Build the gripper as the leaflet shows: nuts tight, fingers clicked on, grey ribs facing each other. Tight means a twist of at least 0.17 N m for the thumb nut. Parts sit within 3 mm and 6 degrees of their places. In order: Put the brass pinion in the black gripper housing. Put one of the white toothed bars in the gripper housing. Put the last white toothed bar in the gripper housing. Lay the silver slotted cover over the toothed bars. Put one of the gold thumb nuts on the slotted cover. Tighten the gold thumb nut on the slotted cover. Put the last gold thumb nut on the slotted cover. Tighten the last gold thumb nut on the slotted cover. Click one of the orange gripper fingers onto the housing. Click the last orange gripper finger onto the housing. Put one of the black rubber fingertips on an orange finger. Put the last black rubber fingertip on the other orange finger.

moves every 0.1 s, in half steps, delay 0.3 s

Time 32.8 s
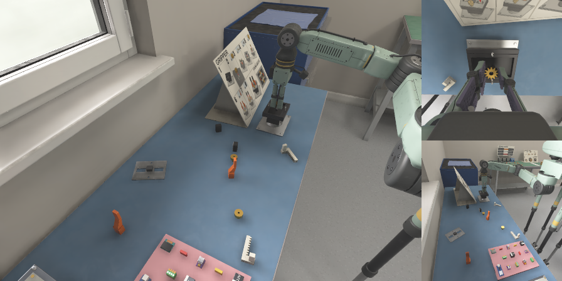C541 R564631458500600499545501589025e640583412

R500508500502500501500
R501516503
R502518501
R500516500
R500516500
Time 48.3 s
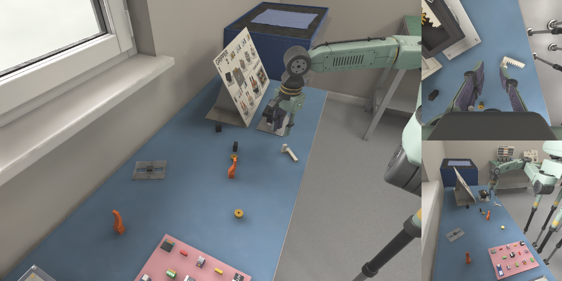C541 R562638418500600501545500411032e650564402

hold
R500500500
hold
hold
R500512500499500502500
R502524501
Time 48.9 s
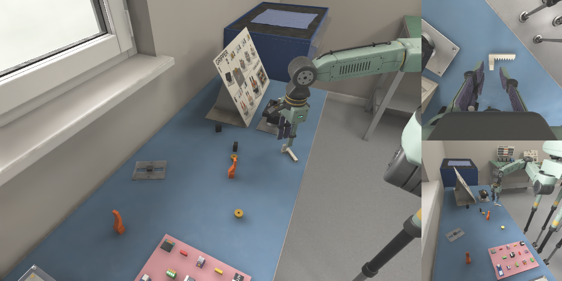C541 R564641413501600500526500403032e651564401

R502530501
R500526500500498500489
R500524500
R500524500e498506504
R500520500
R499512502
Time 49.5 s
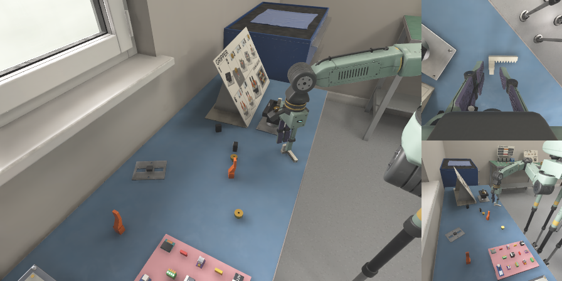C541 R564647413500600500527500404030e652568402

hold
hold
R500500500500500500479
hold
hold
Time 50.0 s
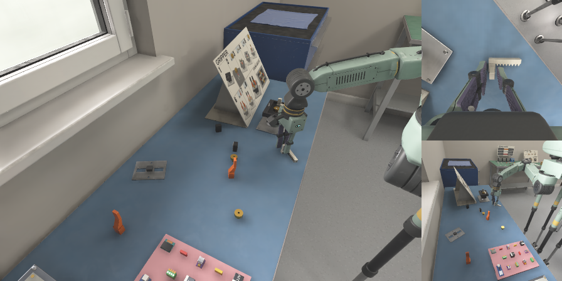C541 R564650414500600500527500404021e651568403

hold
hold
hold
hold
hold
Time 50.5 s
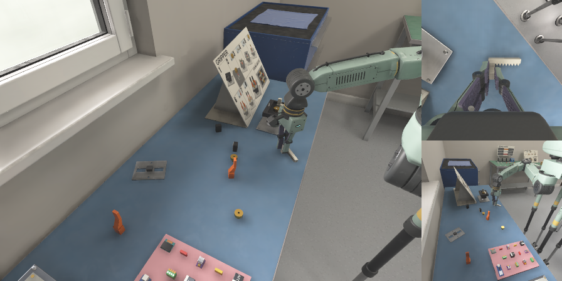C541 R564650414500600500527500404009e651568403

hold
hold
R500478500500490500500
R500456500500474500500
R500438504500450500500
R498432510500428500500e506482491
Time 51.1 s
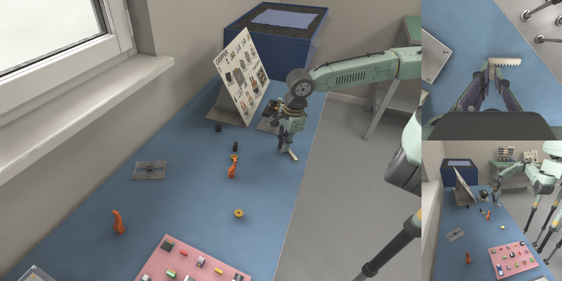C541 R564650414500600500527500404009e651568403

R499432519500414500500e500490496
R498436527501408498500e497496501
R498448538501408498500e493508508
R495458545500410500500e487512512
R494468552500410500500e485520516
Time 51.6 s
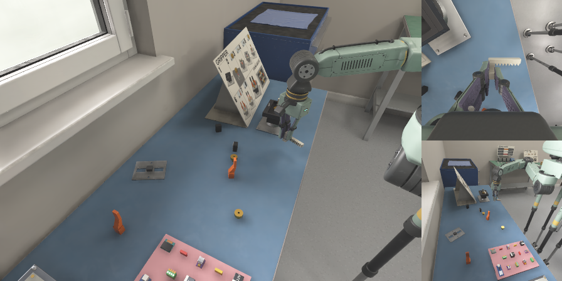C541 R564634416499600500574501433009e653565401

R495476556501410498500e482520518
R495482561501408498500e479520520
R494488562500408500500e477520519
R493494564502408501500e477524519
R492500563502410501500e475524520
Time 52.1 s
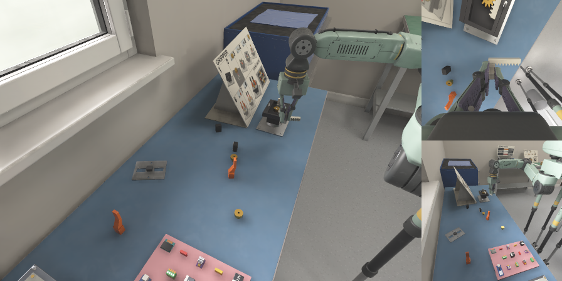C541 R563624429500600500600500506009e649569405

R493506564503416499500e473520519
R493512560502426501500e476520516
R495522543502440501500e482520512
R498526525502458501500
R499518513503476499500
